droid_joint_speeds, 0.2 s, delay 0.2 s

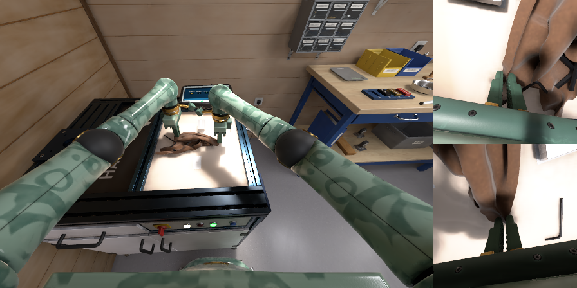R joints 74 -6 -61 41 90 -113 -10, 581 -14 913, -2 1 -100, 100 -4 -2, 6. L joints 73 10 -52 41 89 -116 -30, 621 184 914, -3 1 -100, -100 3 3, 8. Torso joints 353. Base. Head 0 49. Camera 139 0 1387, 66 0 -75, 0 -100 0

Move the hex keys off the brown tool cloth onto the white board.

[-0.04, 0.04, -0.01, 0.12, 0.00, -0.02, 0.07, 0.99, -0.09, -0.03, 0.22, 0.05, -0.13, -0.12, 0.04, 0.98, 0.005, 0.000, 0.000, 0.00, 0.00, 0.00]
